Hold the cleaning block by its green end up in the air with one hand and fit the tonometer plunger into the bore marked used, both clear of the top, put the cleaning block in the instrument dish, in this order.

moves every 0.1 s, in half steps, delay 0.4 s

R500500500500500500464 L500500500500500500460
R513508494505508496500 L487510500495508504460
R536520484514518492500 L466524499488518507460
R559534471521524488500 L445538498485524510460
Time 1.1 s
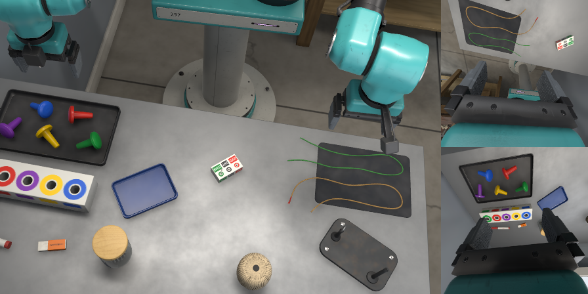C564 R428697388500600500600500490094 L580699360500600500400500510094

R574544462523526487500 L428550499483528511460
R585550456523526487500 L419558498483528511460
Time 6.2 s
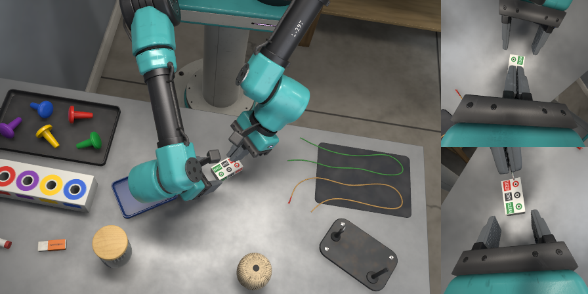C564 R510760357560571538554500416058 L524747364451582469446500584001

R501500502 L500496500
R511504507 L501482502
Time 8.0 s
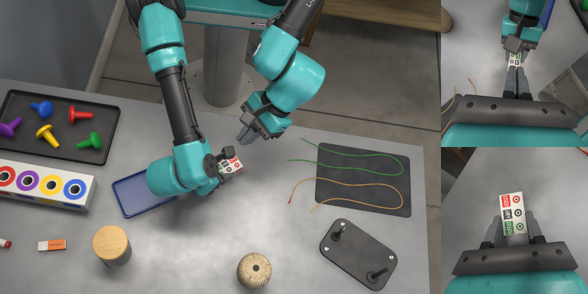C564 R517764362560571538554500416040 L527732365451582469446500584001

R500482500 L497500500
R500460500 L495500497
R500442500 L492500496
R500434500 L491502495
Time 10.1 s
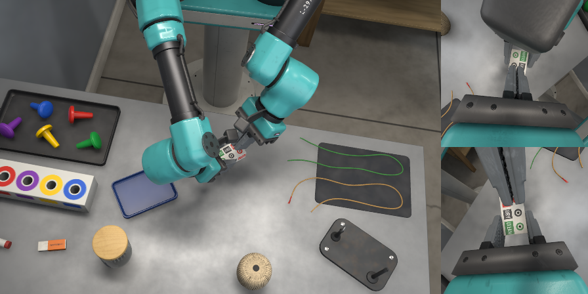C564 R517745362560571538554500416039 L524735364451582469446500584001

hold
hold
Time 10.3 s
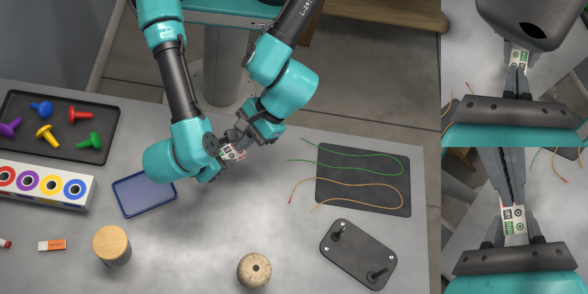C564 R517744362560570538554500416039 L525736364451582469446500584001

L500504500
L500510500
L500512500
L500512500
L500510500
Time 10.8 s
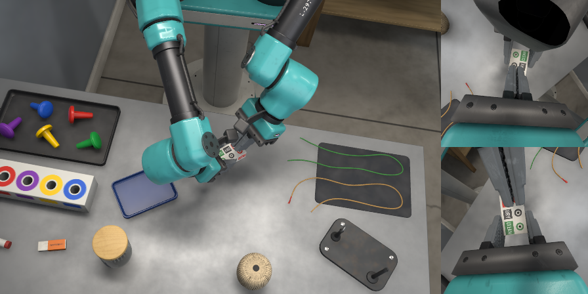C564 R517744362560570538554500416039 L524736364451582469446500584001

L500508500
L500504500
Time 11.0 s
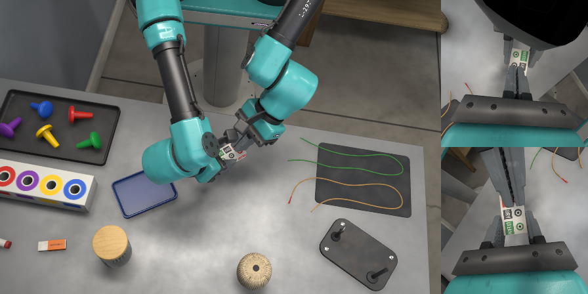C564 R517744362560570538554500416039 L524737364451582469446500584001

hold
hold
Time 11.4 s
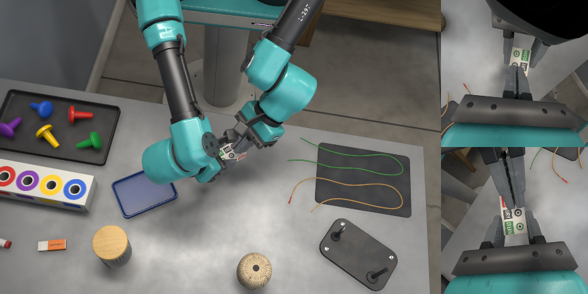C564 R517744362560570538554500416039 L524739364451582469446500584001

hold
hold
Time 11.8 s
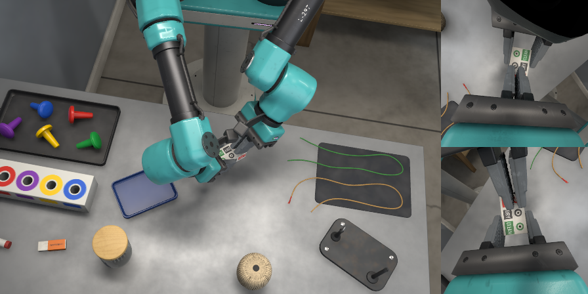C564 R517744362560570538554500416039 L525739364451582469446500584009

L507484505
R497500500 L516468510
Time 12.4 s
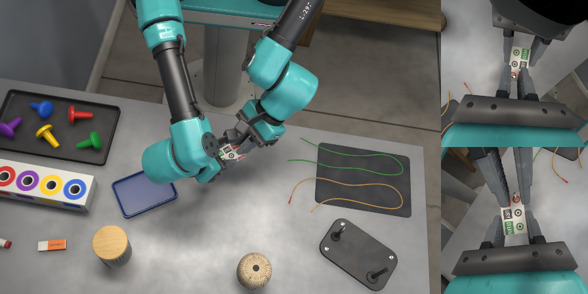C564 R517744362560570538554500416039 L526737365451582469446500584015

R405516476500508500500 L538476526
R406520475500506500500 L532484521
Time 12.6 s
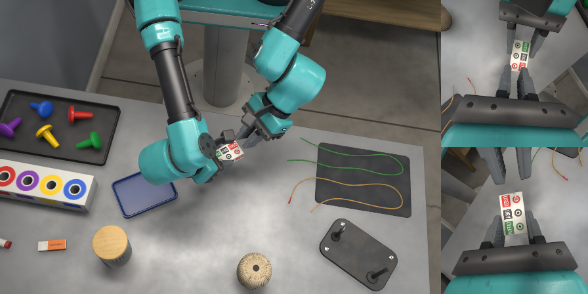C564 R515744361560570538553500415039 L529732367451582469446500584015

R409524475500506500500 L519492511
R412530476500508500500 L507496502
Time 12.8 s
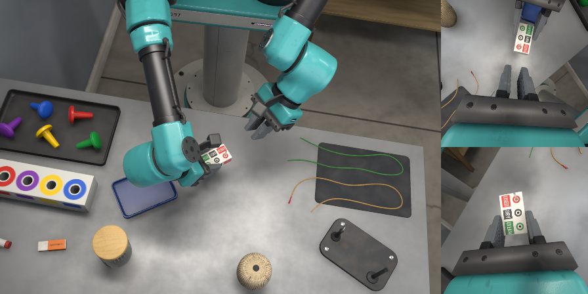C564 R506745359561570536550500413039 L534727370451582469446500584015

R420534477500508500500
R435538483500506500500
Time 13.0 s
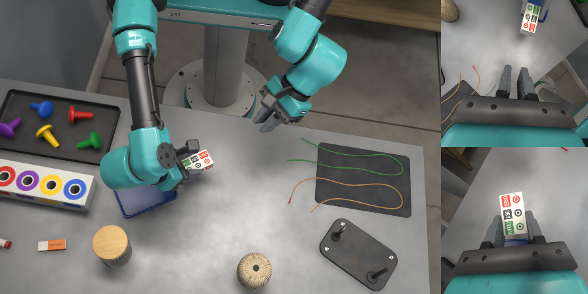C564 R496747356563570534547500412039 L538725372451582469446500584015

R454536488498506501500
R470530491
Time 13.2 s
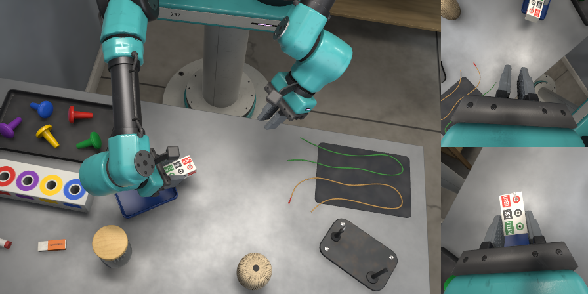C564 R486750353563570532545500411039 L539724373451582469446500584015

R486518496500502500500
hold
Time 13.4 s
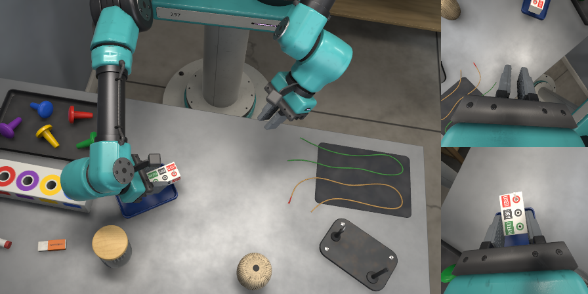C564 R478754351564570531543500410039 L539724373451582469446500584015

hold
hold
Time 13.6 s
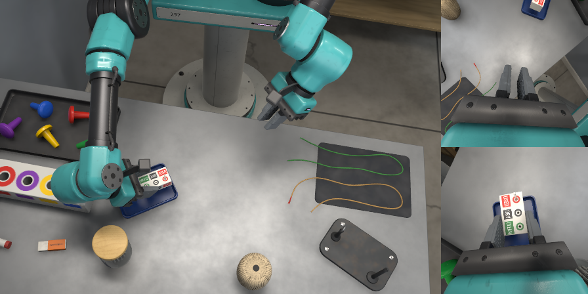C564 R473758350565571529541500409039 L539724373451582469446500584015

R500508500
R498516501
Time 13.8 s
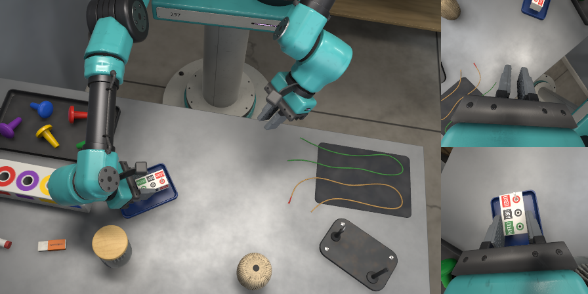C564 R472759349565571529540500408039 L539724373451582469446500584015

R498518501500502500500
R500514500
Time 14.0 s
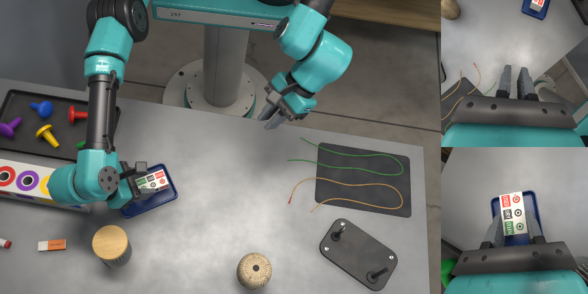C564 R472759349565571529540500408039 L539724373451582469446500584015

R500510500
R500506500500500500511
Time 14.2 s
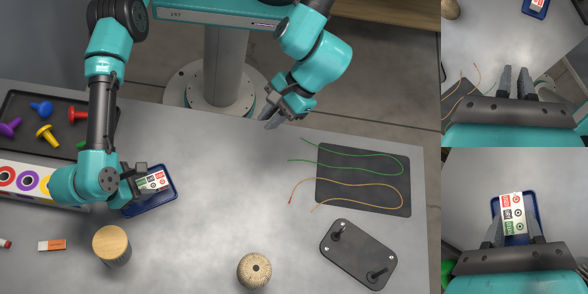C564 R472760349565571529540500408039 L539724373451582469446500584015

hold
R500502500
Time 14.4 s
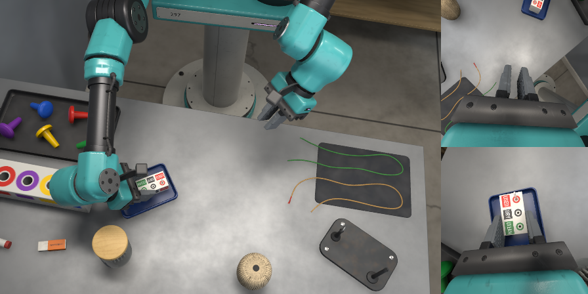C564 R472762350565571528540500408039 L539724373451582469446500584015

hold
hold
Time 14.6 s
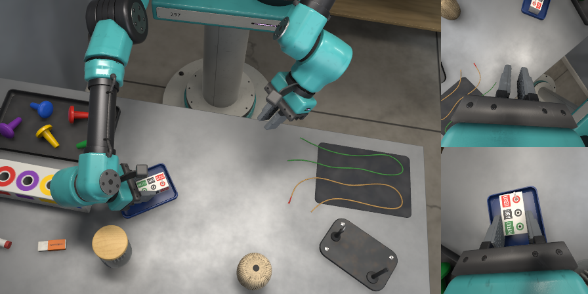C564 R472763350565571528540500408040 L539724373451582469446500584015

hold
R500474500
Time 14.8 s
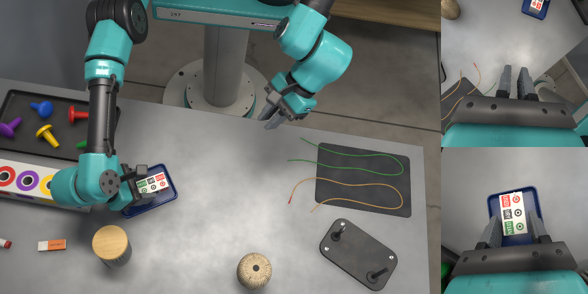C564 R472763350565571528540500408050 L539724373451582469446500584015

R498444501
R485420510
R469414522
R458424531
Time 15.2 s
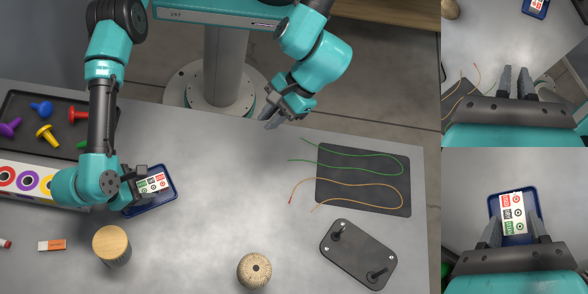C564 R472763350565571528540500408050 L539724373451582469446500584015

R460448530
R474472518
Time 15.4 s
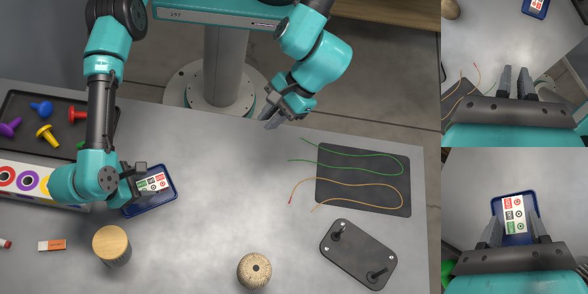C564 R472758350565571528539500408050 L539724373451582469446500584015

R492492506
hold
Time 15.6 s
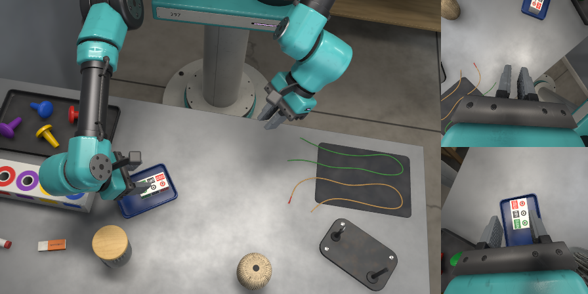C564 R469748352565571528539500408050 L539724373451582469446500584015

hold
hold
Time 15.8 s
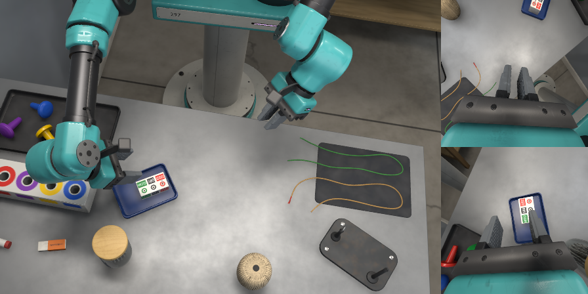C564 R464742355565571528539500408050 L539724373451582469446500584015

hold
hold
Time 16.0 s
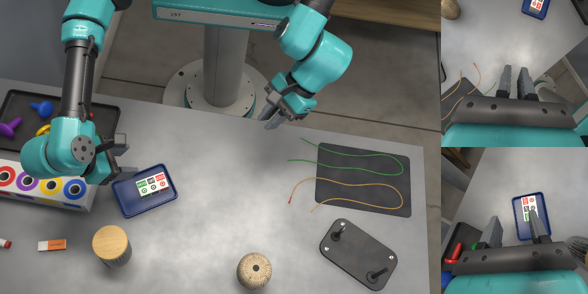C564 R463741356565571528539500408050 L539724373451582469446500584015

hold
hold
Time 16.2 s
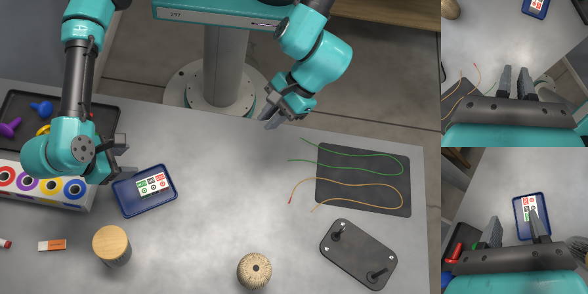C564 R463741356565571528540500408050 L539724373451582469446500584015

hold
hold
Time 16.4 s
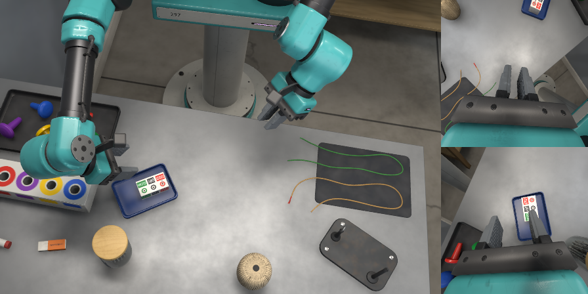C564 R463741356565571528540500408050 L539724373451582469446500584015

hold
hold
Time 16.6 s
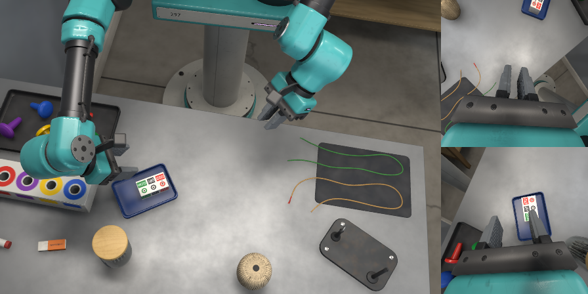C564 R463741356565571528540500408050 L539724373451582469446500584015

hold
hold
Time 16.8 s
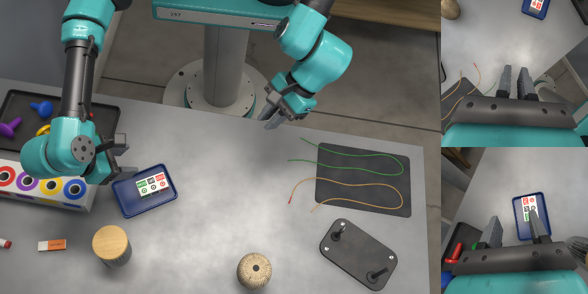C564 R463741356565571528540500408050 L539724373451582469446500584015

done
